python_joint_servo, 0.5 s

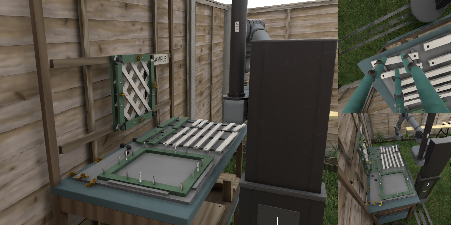R joints -24 -6 52 101 -8 31 -88, 537 259 66, 0 0 -100, -94 -34 0, 51. Torso joints 866. Base. Camera -1057 -26 476, 89 40 -22, 41 -91 -1
arm.servo_j([-0.421, -0.108, 0.904, 1.763, -0.136, 0.546, -1.532])
arm.gripper.move(0.051)
torso.move(0.866)
base.move(0.000, 0.000, 0.000)

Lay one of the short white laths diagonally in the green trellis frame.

arm.servo_j([-0.422, -0.106, 0.930, 1.752, -0.136, 0.531, -1.523])
